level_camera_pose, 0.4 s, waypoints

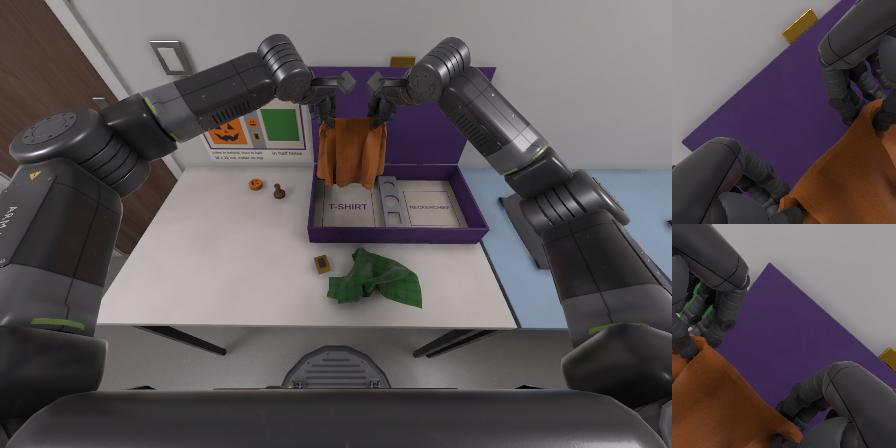R 105 308 560, -12 97 21, -28 -23 93, 0, tips 17 46 121, 23 62 126, 5 59 126, -13 52 122, -28 54 109. L -19 306 560, 12 97 20, -29 23 -93, 0, tips 20 -47 122, 20 -61 127, 4 -54 125, -12 -49 122, -28 -52 109. Base. Head 0 52. Camera 1423, 0 80 60, 100 0 0
R526577390488597521472477593000t500500500i500500500m500500500r500500500l500500500 L495577390512597520471523407000t500500500i500500500m500500500r500500500l500500500 B500500500 E500500

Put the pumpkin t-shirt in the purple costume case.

R528588410489597521474476594000t505532480i497472488m500485492 L496587410512597521470523408000t501466478i500530486m501511494 E501500
